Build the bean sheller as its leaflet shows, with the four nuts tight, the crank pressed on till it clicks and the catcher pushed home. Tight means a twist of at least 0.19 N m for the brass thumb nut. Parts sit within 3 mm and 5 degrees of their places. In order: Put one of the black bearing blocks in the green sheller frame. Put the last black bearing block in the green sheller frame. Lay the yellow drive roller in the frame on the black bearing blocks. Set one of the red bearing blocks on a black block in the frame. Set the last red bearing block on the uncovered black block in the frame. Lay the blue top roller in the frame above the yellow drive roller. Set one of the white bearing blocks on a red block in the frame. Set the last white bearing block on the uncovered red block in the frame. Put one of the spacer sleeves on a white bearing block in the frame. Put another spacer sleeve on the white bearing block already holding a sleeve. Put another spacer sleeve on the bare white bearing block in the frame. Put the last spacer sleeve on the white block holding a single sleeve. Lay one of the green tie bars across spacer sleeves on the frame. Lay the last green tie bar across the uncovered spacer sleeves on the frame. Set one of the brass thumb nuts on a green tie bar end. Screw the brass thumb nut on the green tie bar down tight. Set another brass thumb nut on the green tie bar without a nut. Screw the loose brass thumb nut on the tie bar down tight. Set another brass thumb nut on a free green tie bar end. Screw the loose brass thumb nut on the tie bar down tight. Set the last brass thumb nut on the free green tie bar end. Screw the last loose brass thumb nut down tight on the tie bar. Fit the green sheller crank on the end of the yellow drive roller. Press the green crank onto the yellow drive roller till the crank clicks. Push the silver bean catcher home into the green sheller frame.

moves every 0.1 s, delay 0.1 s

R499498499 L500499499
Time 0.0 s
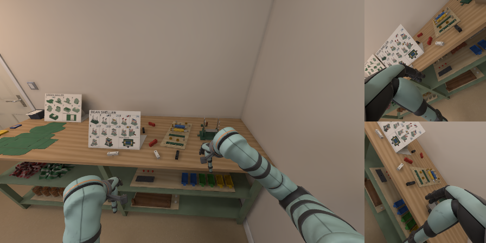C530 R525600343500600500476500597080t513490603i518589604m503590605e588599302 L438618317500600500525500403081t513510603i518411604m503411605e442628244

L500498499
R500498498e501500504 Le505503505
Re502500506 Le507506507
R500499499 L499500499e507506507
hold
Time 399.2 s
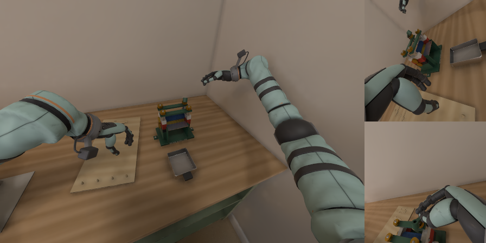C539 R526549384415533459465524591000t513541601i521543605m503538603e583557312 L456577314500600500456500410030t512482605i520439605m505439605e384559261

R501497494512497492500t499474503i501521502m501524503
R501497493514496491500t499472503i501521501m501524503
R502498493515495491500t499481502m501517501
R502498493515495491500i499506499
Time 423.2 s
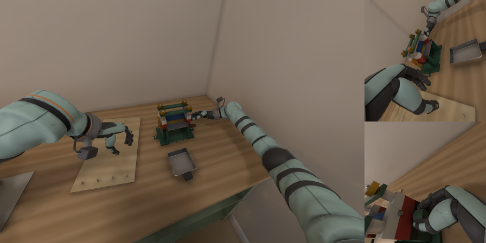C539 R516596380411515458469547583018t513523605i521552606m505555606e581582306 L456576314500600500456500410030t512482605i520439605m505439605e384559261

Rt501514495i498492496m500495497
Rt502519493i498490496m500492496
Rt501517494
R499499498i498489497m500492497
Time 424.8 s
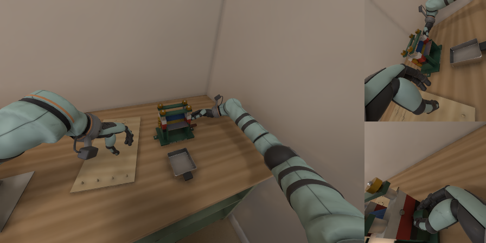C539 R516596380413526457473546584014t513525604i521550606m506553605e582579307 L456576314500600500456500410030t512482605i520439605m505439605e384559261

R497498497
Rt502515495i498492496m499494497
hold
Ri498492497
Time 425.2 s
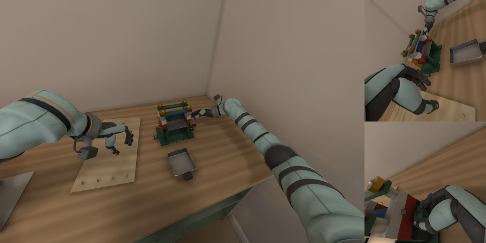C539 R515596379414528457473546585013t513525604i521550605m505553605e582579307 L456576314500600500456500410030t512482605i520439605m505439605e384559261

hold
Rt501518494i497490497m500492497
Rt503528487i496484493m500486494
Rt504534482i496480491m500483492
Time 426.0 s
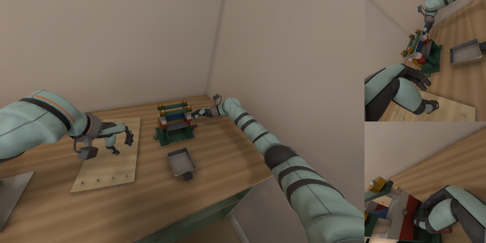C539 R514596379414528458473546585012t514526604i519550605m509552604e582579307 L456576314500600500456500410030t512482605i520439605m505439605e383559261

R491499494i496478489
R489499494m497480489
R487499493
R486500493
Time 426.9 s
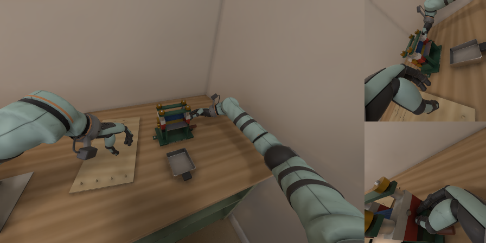C539 R512595378413527458474545585007t513529603i520544603m502553604e581579307 L455576313500600500456500410030t512482605i520439605m505439605e382559260

R498503497
R500503498
R502503499
R504503500
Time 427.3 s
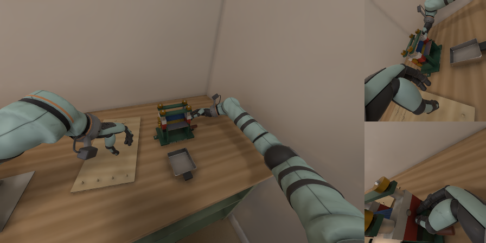C539 R513595379414527458473545585007t513529603i520544603m502554605e582579307 L456576314500600500456500410030t512482605i520439605m505439605e383559261

R504503500
hold
hold
Rt502535478
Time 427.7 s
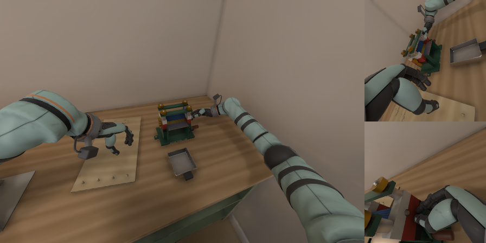C539 R514595379414527458473546585006t516530603i520545604m502553605e582579308 L456576314500600500456500410030t512482605i520439605m505439605e384559261

hold
Rt500528486i496486493m502484492
Rt500510496i499495498m501495498
Rt500499500i500501500m500501500
Rt500499500i499501500
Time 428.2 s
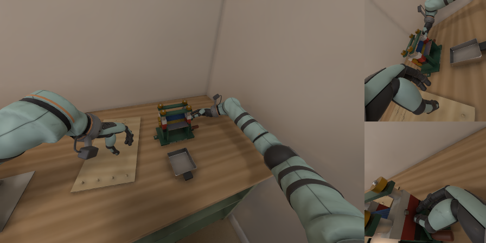C539 R514595379414527457473546585008t517529603i522546604m502553605e582579307 L456576314500600500456500410030t512482605i520439605m505439605e384559261

R502501499t499499500i499501500m500502500
Rt499499500i499501500m500502500
Rt498495500i500507500m500506500
R501500498t496490500i499514499m501510500
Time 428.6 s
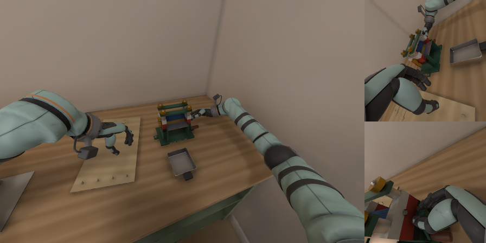C539 R515595379414528458473546585014t517526604i521549605m502555605e582579307 L456576314500600500456500410030t512482605i520439605m505439605e384559261

Rt495489500i499515499m502507500
Ri499510500m503503500
Rt499498501i499502501
R500499498499500503500
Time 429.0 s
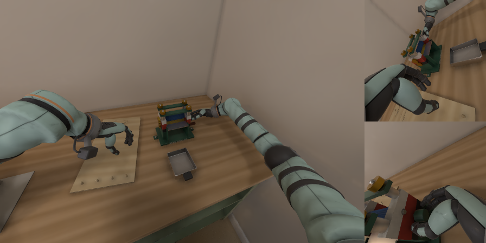C539 R515596379414528457473546585036t513515604i520564604m504563605e582579307 L456576314500600500456500410030t512482605i520439605m505439605e384559261

R501500499497501506500
R501500499496501508500t500501500
R501500498497501507500
R500499498499501504500
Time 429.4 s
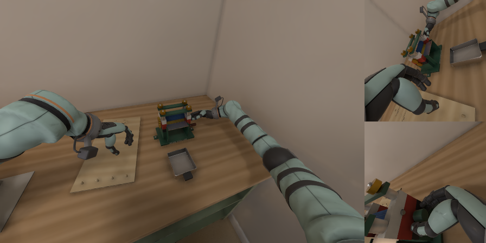C539 R515596379411518457470547583033t513516604i520562605m505563605e581581306 L456576314500600500456500410030t512482605i520439605m505439605e384559261

R500499498500500502500
hold
hold
Rt500502500i500497500m500498500
Rt500504500i500495500m500495500
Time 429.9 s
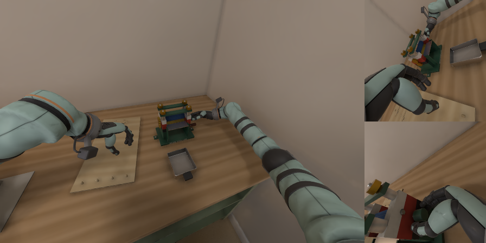C539 R515596379411515458469546583033t513516604i520562605m505562605e581582306 L456576314500600500456500410030t512482605i520439605m505439605e384559261

Rt500504500i500495500
Rt500504500i500495500m500495500
Rt500504500i500495500m500495500
Rt500504500i500495500m500495500
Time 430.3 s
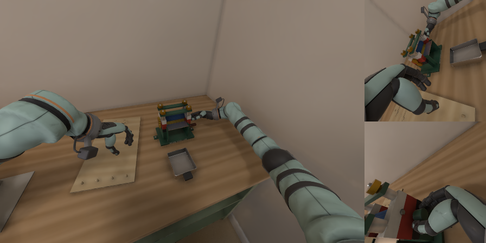C539 R515596379411515458469546583023t513521604i520556605m505557605e581582306 L456576314500600500456500410030t512482605i520439605m505439605e384559261

Rt500504500i500495500m500495500
Rt500504500i500499500m500501500
Rt500503499i500498499m500498499
Rt500511497i499494498m500495498
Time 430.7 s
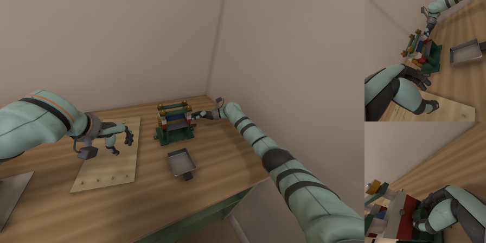C539 R515596379411515458469546583018t513523605i520554606m505555606e581582306 L456576313500600500456500410030t512482605i520439605m505439605e384559260

Rt501518494i498489496m500490496
Rt502520493i498488496m500489496
Ri498488496
R501498499t501519493
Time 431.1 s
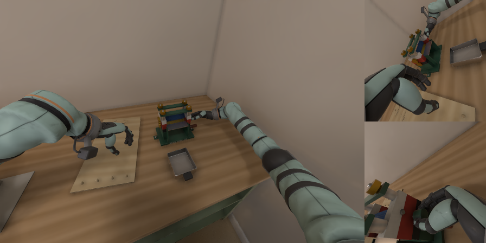C539 R515596379411516458469546583014t514526604i520552605m505553605e581582306 L456576314500600500456500410030t512482605i520439605m505439605e384559261

hold
R502498499
R503498499
hold
hold
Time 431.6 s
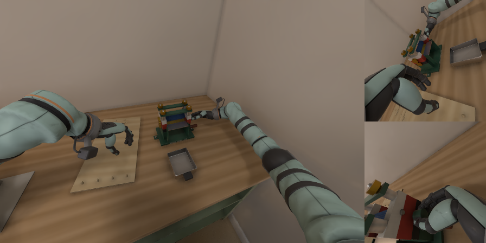C539 R516596379411516458469546583014t514526604i520552605m505552605e581582306 L456576314500600500456500410030t512482605i520439605m505439605e384559261

hold
R500498499t500510497i499494498m500495498 Lt501505500i500495500m500495500
R499498498t500499500i500499500m500499500 Lt501508500i500492500m500492500
R499498498i500501500m500501500 Lt500507500
R501498499t500499500i500502500m500502500 L502499498500501500500
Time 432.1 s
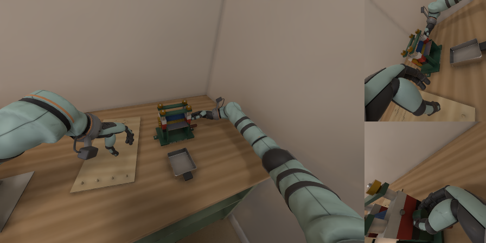C539 R515596379411516458469546583016t514524604i520553605m506553605e581582306 L456576314500600500456500410041t513487605i520434605m505434606e384559261

R511495503t500499500i500502500m500503500 L514499497501505500500
R520489508t500498500i500503500m500503500 L529499496501510501500
R519473508t500492500i500509500m500509500 L541499495501514502500
R512457504t499491500i500509500m500509500 L548500493501516502500
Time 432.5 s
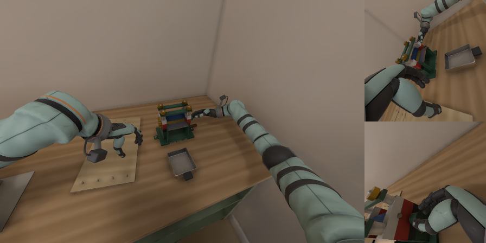C539 R521593382411515458469547583021t514522604i520556605m506556605e581580307 L465577313499600501447500415046t513490605i520431605m505432605e387559265

R505447501i500507500 L550500492502517501500e534508527
R501445499 L550500492502517501500e537510525
R499450498 L549501493501517501500
R499459497 L547503493501518501500
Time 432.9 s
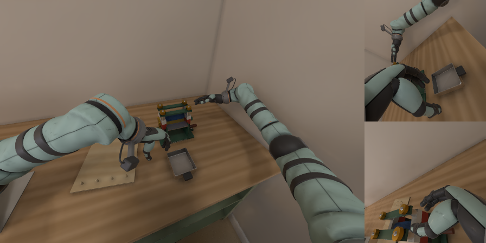C539 R523572383411516458469546583037t513514604i520564606m506564605e583570310 L486578310496600503427500432046t513490605i520431605m505431605e402561276

R499477498 L544511494502518500500
L539520494502517500500
L532530495502516500500e527533502
R499498498 L524537496502514500500e521538496
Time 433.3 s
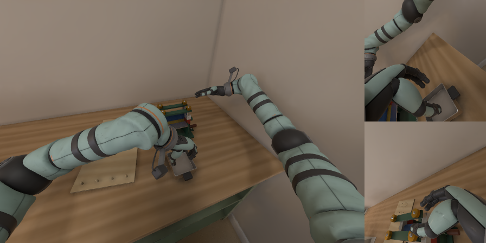C539 R523564383411515458469546583037t513514604i520564606m506565605e583565311 L505585308496600506411499454046t513490605i520431605m505431605e417566283

L513536497501508500500e511533492
L504529497e503525491
L500516497
L499504499501500500500
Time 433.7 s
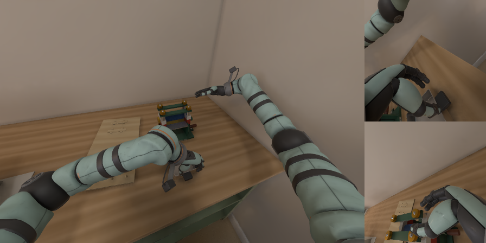C539 R523564383411515458469546583037t513514604i520564606m506565605e583565311 L510599307497600508407500463046t513490605i520431605m505431605e423579281

L499499499
hold
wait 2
R498498498 L498498499
hold
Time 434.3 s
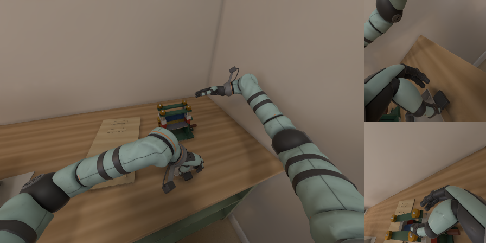C539 R523564383411515458469546583037t513514604i520564606m506565605e583565311 L510600307496600508407500463046t513490605i520431605m505431605e423580280

hold
hold
L498510500500499500500
R499498497 L497521501500497500500
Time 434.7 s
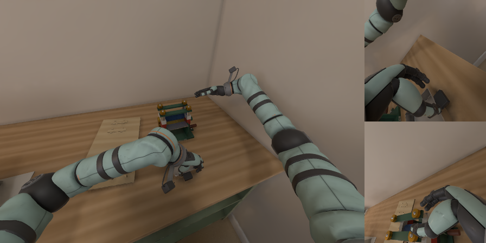C539 R523564383411515458469546583037t513514604i520564606m506565605e583565311 L510600308496600508407500463046t513490605i520431605m505431605e423580280

L498522501
R499498498 L499518500
L499510499
hold
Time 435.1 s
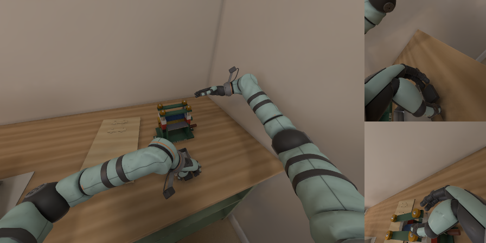C539 R523564383411515458469546583037t513514604i520564606m506565605e584565311 L509610308496600508408500460046t513490605i520431605m505432605e422586277

L499499499
hold
Lt500496500i500503500m500503500
Lt500494500i500505500m500505500
Lm500505500
Lt500495500i500505500m500505500
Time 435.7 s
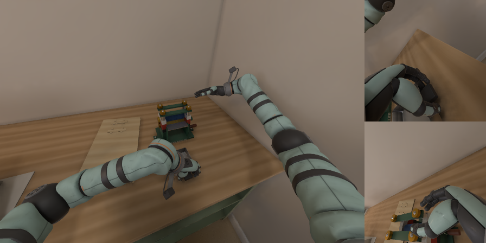C539 R522564383411515458469546583037t513514604i520564606m506565605e583565311 L509610308496600508408500460041t513487605i520434605m505434605e422587277

Lt500495500i500505500m500505500
Lt500495500i500505500m500505500
Lt500495500i500505500m500505500
Lt500499499i499500500m500501499
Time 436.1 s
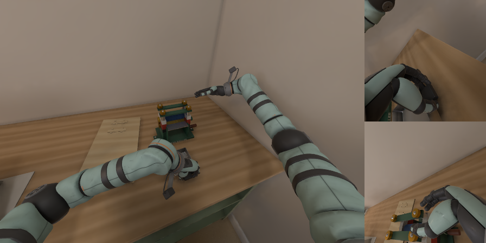C539 R522564383411515458469546583037t513514604i520564606m506565605e583565311 L509610308496600508408500460030t513482605i521439605m505439606e422587277

Lt501487497i499504499m500505498
Lt502476493i498509498m500510496
L499497499t503470489i498514496m500514495
L500489499m499515494
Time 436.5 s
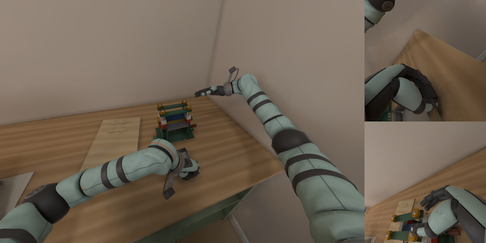C539 R522564383411515458469546583037t513514604i520564606m506565605e583565311 L509610308496600508408500460027t513479604i520440605m505440605e422587277

L500480499t503472489i499516496m499516494
L499474499
L499472498
L500481498
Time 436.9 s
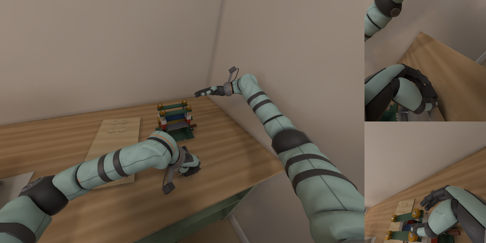C539 R522564383411515458469546583037t513514604i520564606m506565605e583565311 L509602308496600508408500460026t513479604i520441605m505440605e422582279

hold
hold
L499498499
L499498501501500500500e502505498
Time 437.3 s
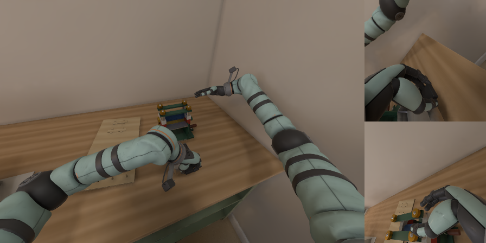C539 R522564383411515458469546583037t513514604i520564606m506565605e584565311 L509599308496600508408500460026t513479604i521441605m505441605e422578281

L502502510505501501500e506507499
L504507520509502503500
L504509526510502504500
L504508526510503504500
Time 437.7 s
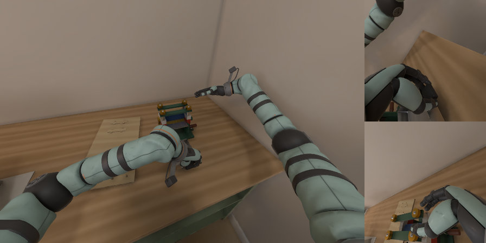C539 R523564383411515458469546583037t513514604i520564606m506565605e584565311 L511601315494598516407500462026t513479604i521441605m505441605e424580281

L503505518507502503500
L501501509
L500499503502500500500
hold
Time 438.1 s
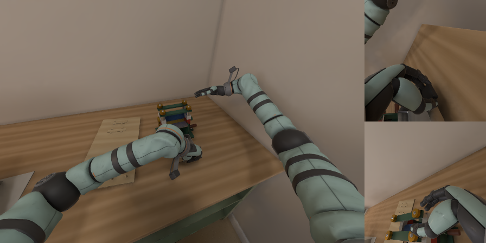C539 R522564383411515458469546583037t513514604i520564606m506565605e583565310 L512603323491597524407500464026t513479604i521441605m505441605e428581281

hold
L497500503498500499500
L495502509495500498500
L493502515496500498500
